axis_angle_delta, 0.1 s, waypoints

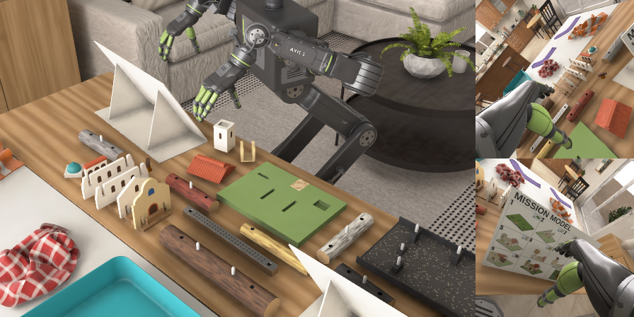R 363 -43 1012, 1 -1 -100, 100 0 1, 96, tips 15 -12 123, 21 106 124, 4 106 125, -13 107 122, -28 104 102. L 421 382 1038, 1 1 -100, -100 0 -1, 96, tips 15 12 123, 21 -106 124, 4 -106 125, -13 -107 122, -28 -104 102. Base. Camera 937 1582 1789, -35 -74 -57, -90 43 0

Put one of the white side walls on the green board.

right position: 0.0 -0.1 0.0; rotation: 0.95 0.28 0.14 0.2
left position: 0.0 -0.1 0.0; rotation: -0.10 0.39 0.92 0.1
base: 1.4 5.7 -8.4
